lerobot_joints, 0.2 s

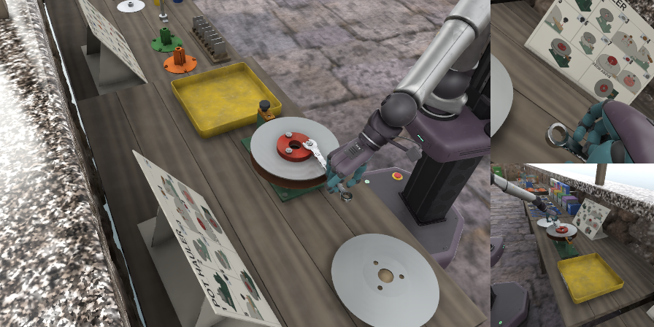R joints -43 23 -10 96 -24 26 41, 534 300 901, 4 1 -100, 97 23 4, 14, tips 17 26 107, 17 67 108, 6 43 74, -10 40 66, -21 39 59. Torso joints 536. Base. Camera 918 863 1674, -16 -66 -73, -97 22 1
{"j1.pos": -43.5, "j2.pos": 22.9, "j3.pos": -9.8, "j4.pos": 96.5, "j5.pos": -24.2, "j6.pos": 26.1, "j7.pos": 41.2, "grip.pos": 14, "thumb_x.pos": 17.0, "thumb_y.pos": 26.5, "thumb_z.pos": 106.6, "index_x.pos": 17.3, "index_y.pos": 67.4, "index_z.pos": 107.6, "middle_x.pos": 6.5, "middle_y.pos": 43.2, "middle_z.pos": 74.5, "ring_x.pos": -9.7, "ring_y.pos": 39.8, "ring_z.pos": 65.7, "little_x.pos": -21.5, "little_y.pos": 39.1, "little_z.pos": 59.4, "t1.pos": 536.0, "forward.pos": 0.0, "left.pos": 0.0, "turn_left.pos": 0.0}

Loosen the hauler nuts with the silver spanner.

{"j1.pos": -42.7, "j2.pos": 22.6, "j3.pos": -9.0, "j4.pos": 96.8, "j5.pos": -23.8, "j6.pos": 25.7, "j7.pos": 39.7, "grip.pos": 15, "thumb_x.pos": 16.7, "thumb_y.pos": 25.5, "thumb_z.pos": 106.3, "index_x.pos": 16.9, "index_y.pos": 69.2, "index_z.pos": 108.4, "middle_x.pos": 5.7, "middle_y.pos": 43.3, "middle_z.pos": 74.2, "ring_x.pos": -9.7, "ring_y.pos": 39.8, "ring_z.pos": 65.7, "little_x.pos": -21.3, "little_y.pos": 39.1, "little_z.pos": 59.5, "t1.pos": 536.0, "forward.pos": 0.0, "left.pos": 0.0, "turn_left.pos": 0.0}
